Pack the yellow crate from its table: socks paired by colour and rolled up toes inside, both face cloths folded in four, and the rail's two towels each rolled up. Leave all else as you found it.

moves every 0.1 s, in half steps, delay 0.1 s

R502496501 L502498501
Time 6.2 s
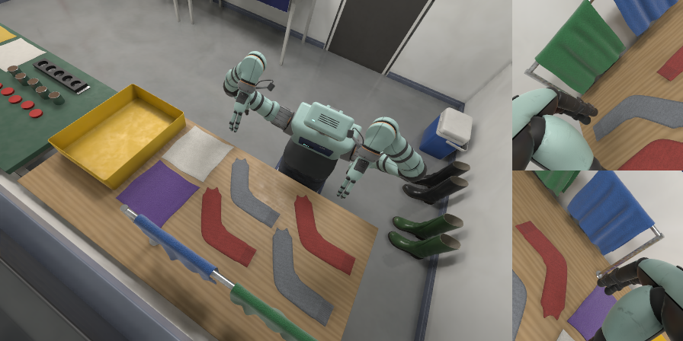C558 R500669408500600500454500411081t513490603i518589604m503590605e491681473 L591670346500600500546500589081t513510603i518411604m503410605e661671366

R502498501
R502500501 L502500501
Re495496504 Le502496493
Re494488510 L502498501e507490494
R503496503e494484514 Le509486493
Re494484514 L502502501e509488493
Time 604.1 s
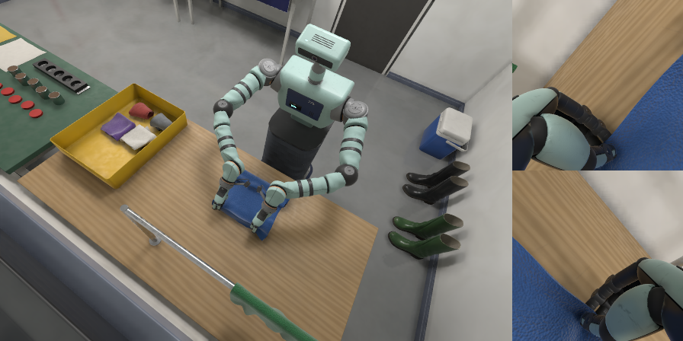C558 R483750354494600492447490416001t514536602i517550605m503550605e481696450 L522750331494600492553510584002t514466603i518452605m504451604e610696372

R479486471490500507500 L479484469490500507500
R482484474490500507500i500491497 L482482472490500507500
R486482481490500507500 L486482479490500507500
R492482488490500507500 L490482486489500505500
R497480497 L496480495
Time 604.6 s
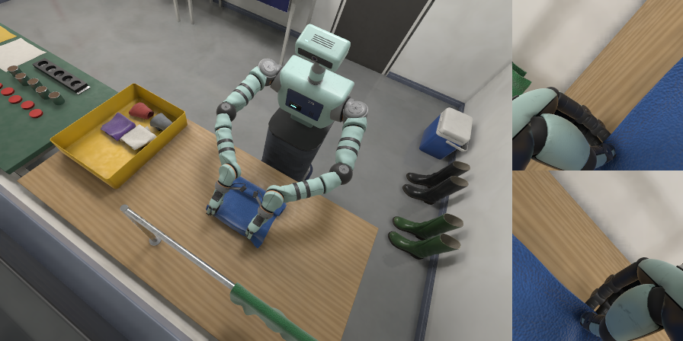C558 R477747345489598483448479417001t514536602i518550605m503550605e485696446 L516747323489598483553521583002t513466603i517452605m504450605e605696374

R501476504 L503478503
R505474509502500499500 L505474509502498499500
R508472512504500499500m501496498 L507470510504498499500
R510470514505500496500 L510468512505500496500
R511468516505500496500 L509468516e503478497
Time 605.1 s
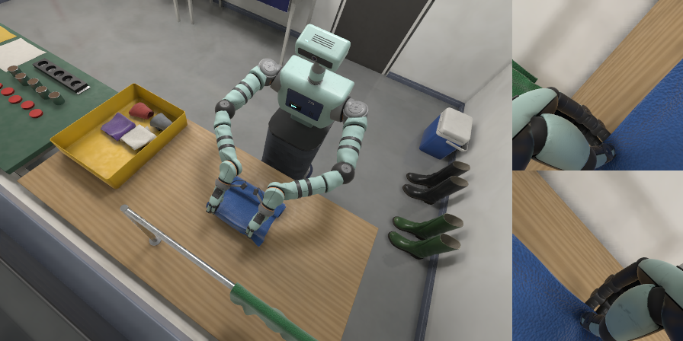C558 R478741346489598483448479417001t514536602i518550605m503550605e483693447 L517740324489598483552521583002t513466603i517452605m504450605e605694373

R512466520503500497500 L511468518504500499500
R513466523505500496500e489476505 L514466519505500496500
R518464526507500496500 L515464525509500493500
R519458532509500493500 L519458530510500493500
R523454539510500493500 L525454537510500493500
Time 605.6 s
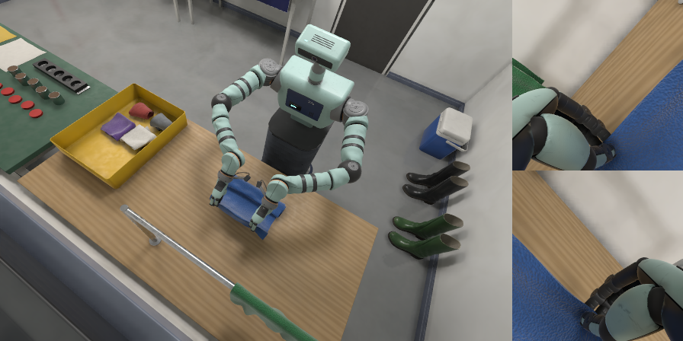C558 R482731353493599489447487416001t514536602i518550605m504550604e478686451 L521731330493599489553513584002t513466603i517452605m504450605e610686371

R530452546512500492500 L530454546510500493500
R533456551512500492500 L533456549510500493500
R536462552510500493500 L533462551510500493500
R533474551509500495500 L533472551509500493500
R533484549507500496500 L533484549507500496500
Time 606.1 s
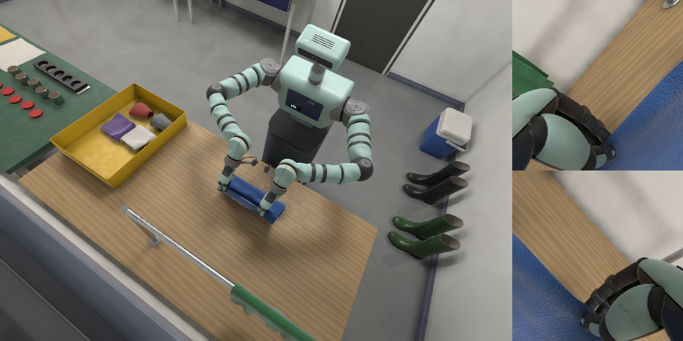C558 R491721366498600498447497415001t514536603i518550605m504550604e473678456 L529721343498600497553503585002t513466603i517452605m504451604e618679369

R532492547 L533492549502500499500e524488497
R533496549498500501500 L533496549498500501500e529488498
R533498551495500504500 L533498549497500503500e529492498
R533498551495500504500 L533500551495500504500
R530498548495500504500 L531500550495500504500
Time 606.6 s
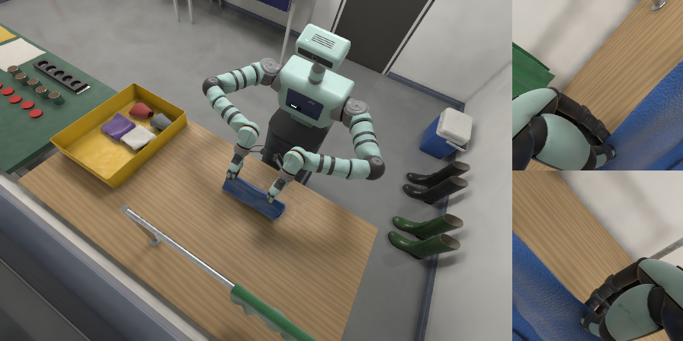C558 R499720380497600495447494416001t514536603i518550605m504549604e468676462 L538720356496600495553506584002t513466603i517452605m504451604e627675369

R530500546495500504500 L530500548495500504500
R529502544495500504500 L529502544495500504500
R527502542493500506500 L527504542495500504500
R526510540493500506500 L526510540493500504500
R525518539491500505500 L525516539491500505500
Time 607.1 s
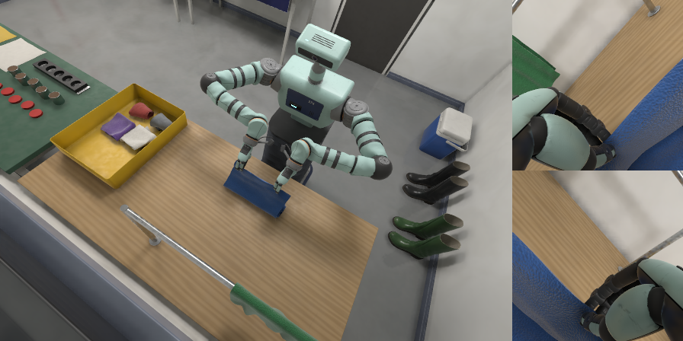C558 R506722391492599488447486416001t514536602i518550605m504550604e466675466 L545722368492599488553514584002t513466603i517452605m504451604e632675369

R525524537491500507500 L523524537489500505500
R522530535491500507500 L522530535490500507500
R521532529491500505500e504518493 L519532532491500507500
R520530526493500504500 L518530526493500504500
R514524521495500505500 L514524521495500504500
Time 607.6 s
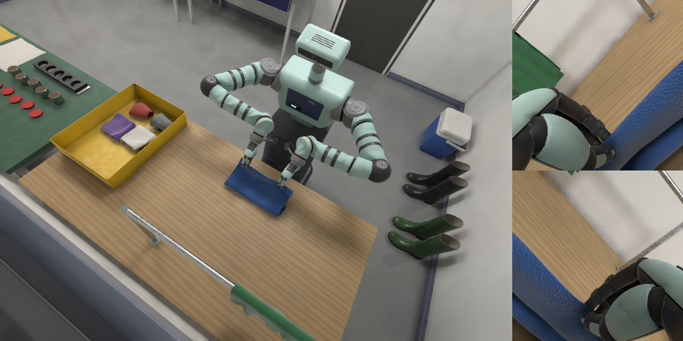C558 R512730399487597479448476418001t514537602i518550605m504550604e466679465 L550730376486597479552525582002t513466603i517452605m504450605e633681368

R509518516497500505500 L511520516496500501500
R505510511 L505510511498500501500
R504502505498500501500
hold
hold
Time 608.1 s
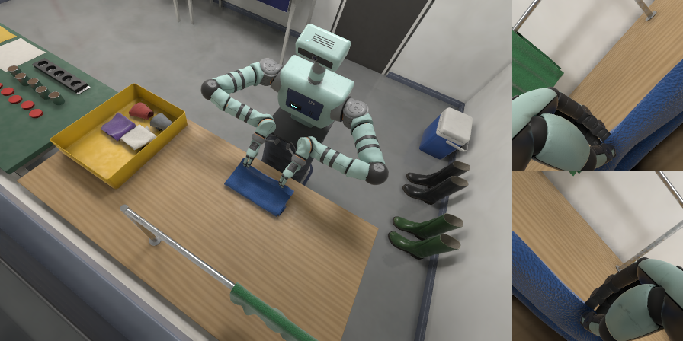C558 R513733401485596477449473418001t514537602i518550605m504550604e467682464 L551733378485596478552527581002t513466603i517452605m504450605e633684368

R504504507 L504504507498500501500
R508514514498500501500 L508514514496500501500
R514522521496500501500 L514522521497500503500
R515526525495500504500 L515526525495500504500e496524501
R515528523495500504500 L515528523495500504500
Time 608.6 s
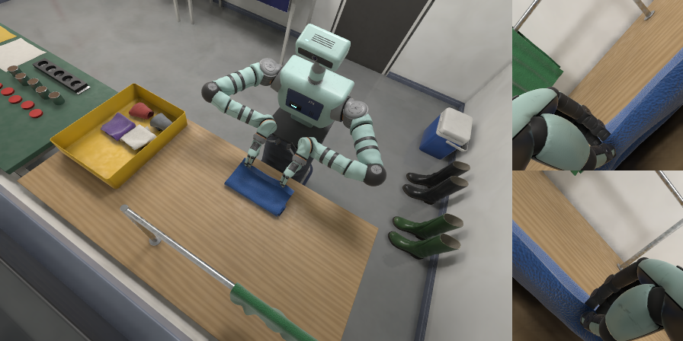C558 R515738405484595475449470419001t514537602i518550605m504550604e467686463 L554738381484595475551530581002t513466603i517452605m504450605e632688369

R514528521495502504500 L512528521495500504500
R511526518 L511528518494500502500
R508526514496500501500 L508526514496500501500
R506526513498500501500 L508524512
R507524510502500499500 L505524511502500499500
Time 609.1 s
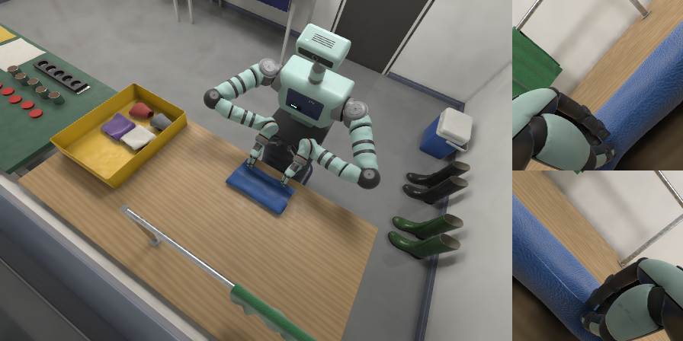C558 R518746409482594472449467421000t514537602i518550605m504550604e469694462 L556746385482594471550534579002t513465603i517452605m504450605e632697370

R506522507504500499500e503510497 L505524509503500497500
R504520505e501506498 L504522505
R501516504501500498500 L503516503502500499500
R501510504 L501508504502500499500
L501502502
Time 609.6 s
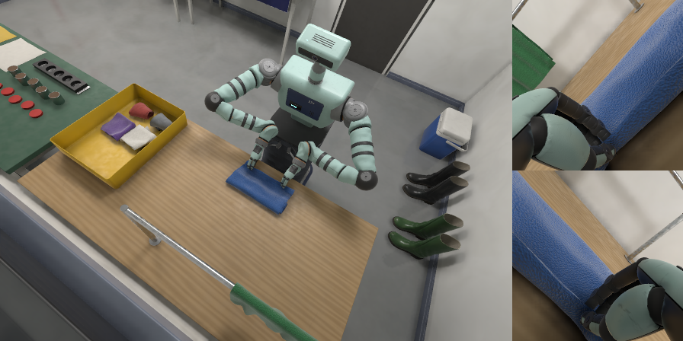C558 R518752410484595474449469420000t514537602i518550605m504549604e469697462 L557752386483595474551531580002t513465603i517452605m504450605e632700370

hold
hold
hold
R501498502504500499500 L501496502503500497500t501489496e495488497
R500498500507500496500 L501496502507500496500e496482495
R500496500509500493500t500505498i499493497m500498499 L500496500509500495500t500493498i500507498m500502499
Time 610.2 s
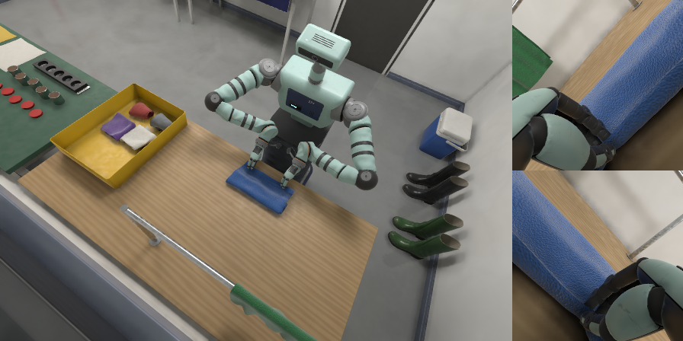C558 R518752410485596476449471419000t514537602i518550605m504549604e469697462 L557752386484596475551529581002t513466603i517452605m504450605e632699370

R500496500509500493500t499496501i500498500m500501501 L498496501509500493500t500502500i500500499m500499500
R500496500510500493500t499487502i500505500m500506501 L500496500510500493500t499510501i500494500m500495500
R500496500512500492500t499489502i500503500m500504501 L500496500512500492500t499508501i500496500m500498500
R500496500512500492500t499485501i500508500m500508500 L498496501512500492500t499512501i500491501m500493501
R500496500512500492500t500495500i500502500m500502500 L501496502512500490500t500505501i500496501m500497501
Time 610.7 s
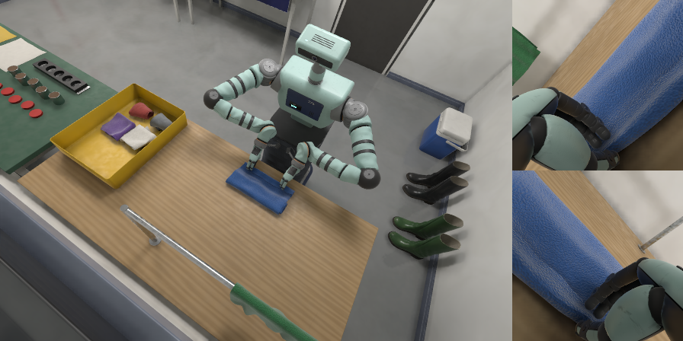C558 R518752410491599486447483417015t513526604i518553605m504554605e468694463 L557752386491598485553518583014t513473604i518447605m504447605e632695369

R501496502512500492500t500493500i500506500m500506500 L501496502512500490500t500508500i500493500m500493500
R503496503512500492500 L501496504512500492500
R507498509512500492500e500486500 L505498509512500492500t500504500
R510498514510500493500 L508498514512500492500
R511498516507500494500 L511498516509500495500
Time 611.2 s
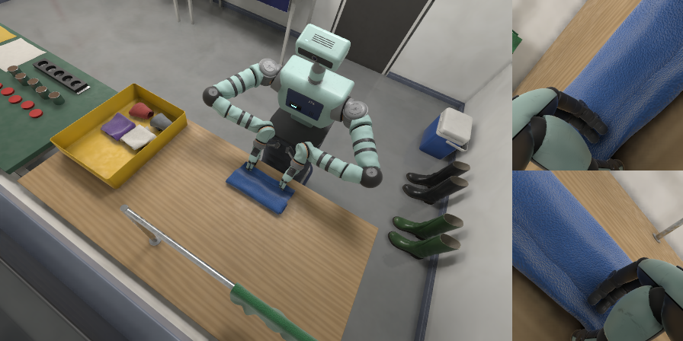C558 R520752411499600499446498416030t513518604i518560605m504560605e468689463 L558752388499600498554502584030t512482604i518440605m504440605e632691369

R511498516505500496500 L511500518505500496500
R512500520 L512500520
R512500521502500499500 L512498521502500499500
R512498521501500498500 L514498521504500499500
R514498519503500497500 L514498519
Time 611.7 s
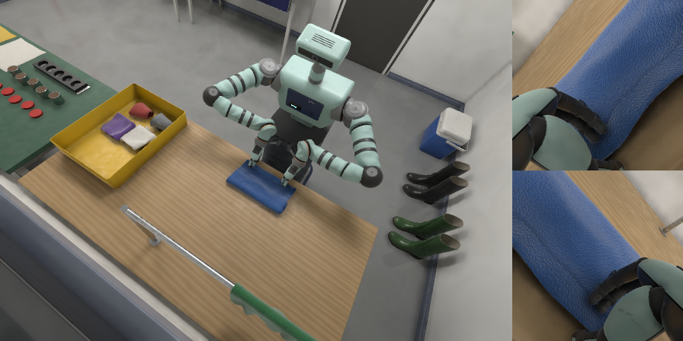C558 R523753416501600501446502416030t513518604i518560605m504561605e468690463 L561753393501600502554498584031t512482605i518439605m504439605e632691369

R510498514 L509498516501500498500
R507496509t500497500i500503500m500503500 L505498511t500503500i500497500m499497500
R504488505m500504500 L502490506m499496500e499488496
R501478502498500501500m500503500 L500478500498500501500
R498468499t500496500i500504500m500503500 L498466499t501503500i500497500m500496500
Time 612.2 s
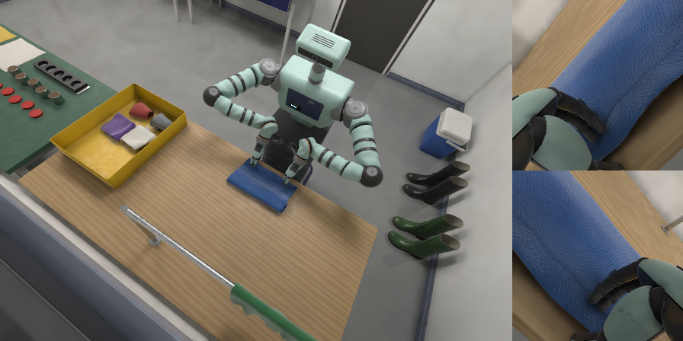C558 R524751418502600502446503416035t512516604i518563605m504564605e468688462 L562751395501600502554497584036t512485604i518437605m503436605e631689369

R497462497499500502500t500497500i500503500 L497460497497500503500m500498500
R496464495497500503500t500495500i500505500m500504500 L496464495t500505500i500495500m500496500
R496470493t500498500i500502500m500502500 L496470493498500501500t500503500i500497500m500499500
R493474491t500495500i500505500m500505500 L493474491t500506500i500495500m500495500
R493478490t500498500i500502500m500502500 L491478490t500502500i500498500m500498500
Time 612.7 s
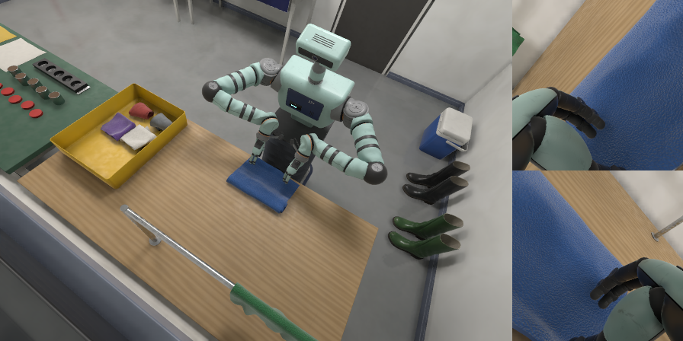C558 R522743416500600500446500416045t512511604i518568605m504568605e467682463 L561743393500600500554500584045t513490605i518432605m503432605e632683368

R490478486t500494500i500506500m500506500 L490478486t500506500i500494500m500494500
R489480482t500498500i500502500m500502500 L489480482t500502500i500498500m500498500
R486482479t501493500i500506500m500507500 L486482479t500507500i500494500m501494500
R485482477t501498500i500502500m500502500 L485482477t500502500i500498500m501498500
R482482474t500493500i500506500m500507500 L482482474t500507500i500493500m500493500
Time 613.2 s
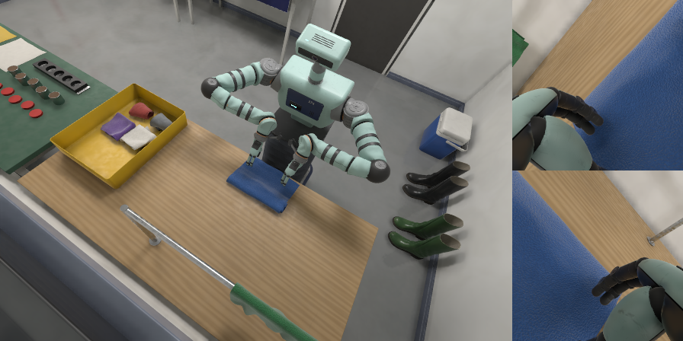C558 R519738410500600501446501416058t513504604i518575605m504575605e467679464 L557738387500600500554499584058t512496605i518425605m504425605e633680368

R482482472t500498500i500502500m500502500 L480482472t500502500i500498500m500498500
R479484469t500493500i500507500m500507500 L479484469t500507500i500494500m500493500
R476486467t500497500i500502500m500502500 L478486467t500503500i500498500m500497500
R476488465t500493500i500507500m500506500 L478488465t500507500i500493500m500493500
R475490463t500497500i500502500m500502500 L475490463t500503500i500497500m500497500
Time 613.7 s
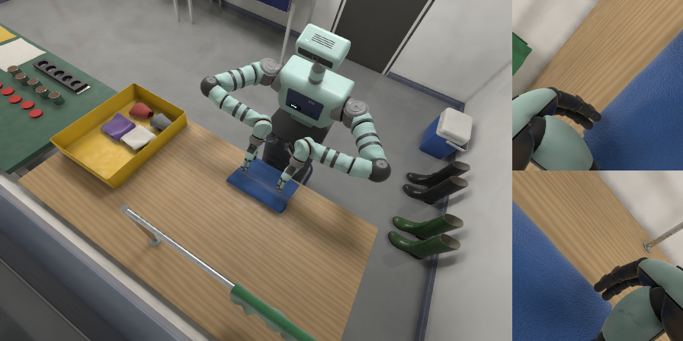C558 R513735401500600501446501416071t513497605i518581605m503581605e466679465 L551735378501600501554499584072t512503605i518419605m504419605e632679368

R475492463t500494500i500505500m500506500 L475492463t500505499i500494500m500494500
R478494465t500497500m500504500 L476494467i500497500m500497500
R482496472t500496499i500504499m500505500 L482494472t500504499i500497499m500496500
R486496481 L488496479
R493496491 L493496491
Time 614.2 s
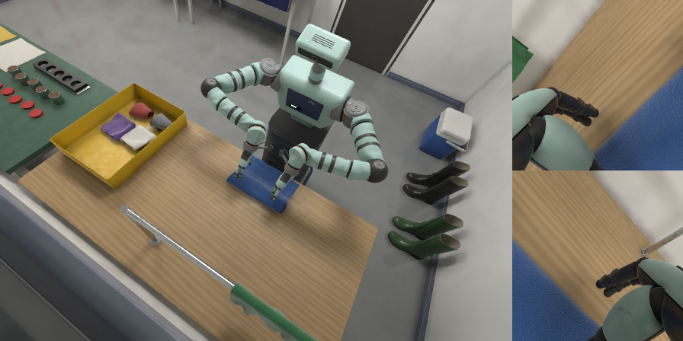C558 R507734392500600501446501416081t513491604i518586605m503588606e467680464 L546734368501600501554499584081t512509604i518415605m503412605e630680368

hold
hold
hold
R499506498 L497506497i500496499
R498514494t500499500m500501500 L496516493m500499500
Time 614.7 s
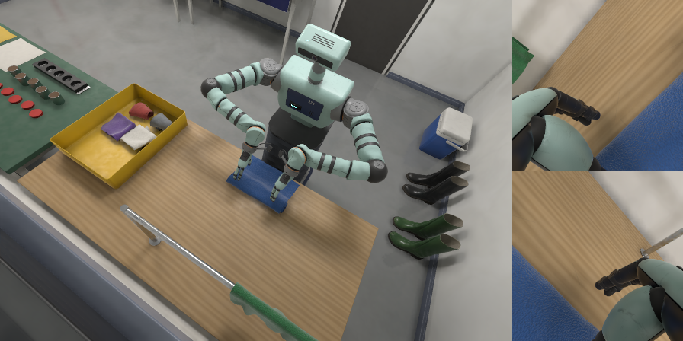C558 R507735391500600500446500416081t513491603i518585606m503588606e467681464 L545734368500600500554500584081t512510604i518415606m503412605e630681368

R496522493502500499500 L493524490i500496499
R493528491i500504499 L492528488502500499500t501501500
R493528491 L493530490
R496528493500500500500m500501500 L493528491i500499500m500499500
R499526496501500498500 L496526495500500500500
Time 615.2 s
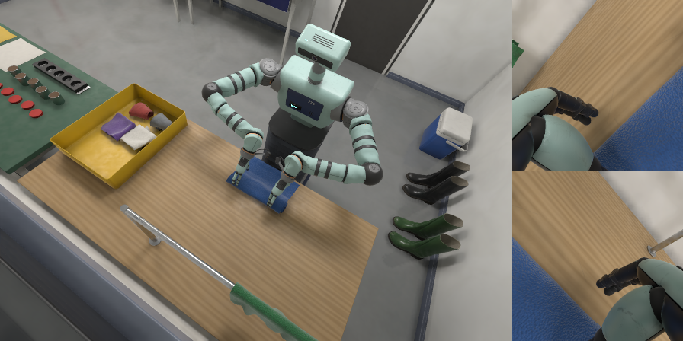C558 R505743388501600502446502416081t512490603i518588605m503589606e468686463 L543743364501600502554498584081t513510603i518412605m503411605e628686368

R498524499t500499500 L499524496502500499500
R498524501 L500524500
R501522502 L501522502
R502520501 L501520502
R503518503 L501518502
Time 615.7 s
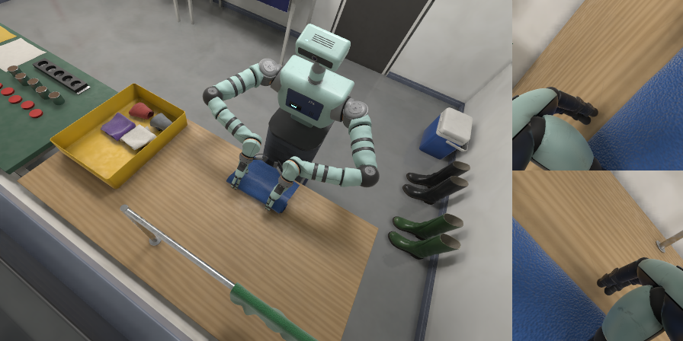C558 R505750388501600502446503416081t512489603i518589604m503590606e468691463 L542750364501600503554497584081t513510603i518411604m503410605e627691369

R501514502 L501514502
R501512502 L501512502
R501510502 L501510502
R501506502t500503501i500499501m500498500 L502506501t500498501i500502501m500502500
Rt500506502i500497501 Lt500496501i500505501
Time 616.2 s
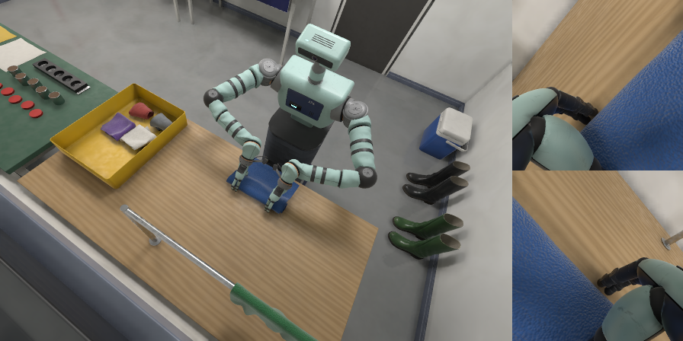C558 R505754388502600502446503416081t512489603i518588605m503589606e468693463 L542754364501600503554497584081t513510603i518412604m503411605e627693369

Rt500503501i500498500 Lt499498501i500504501
Rt500502501i500498501m500501500 Lt499497501i500501500
R501498502502500499500t500507502i500494501m500498500 L501496502499500498500t500492502i500501500m500502500
Rt500503500i500497500m500496499 Lt500485503i500504501m500505501
R501496502t500504500i500496500m500496500 Lt500482503i500507501m500507501
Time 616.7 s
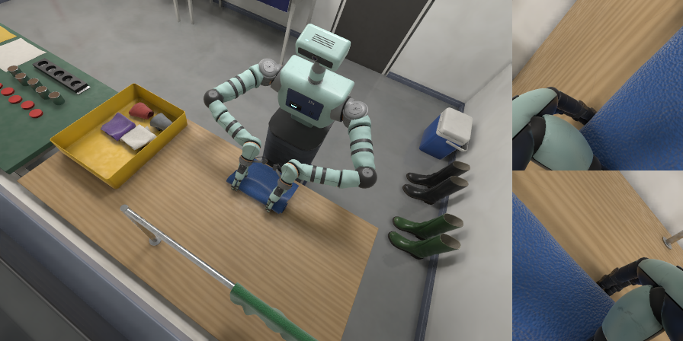C558 R505754388502600503446504416075t513496605i518582606m503586605e469693462 L543754364502600502554497584073t513502606i518421607m503414606e627693369

Rt500502499m500495500 L501498502502500499500
Rt500503500i500496500m500495500 Lt500490501
Rt500503500m500495500 Li500502500m500502500
Rt500505500i500496500m500495500 Lt500495500
R500498500502500499500i500497500m500495500 Lt500496499i500502500
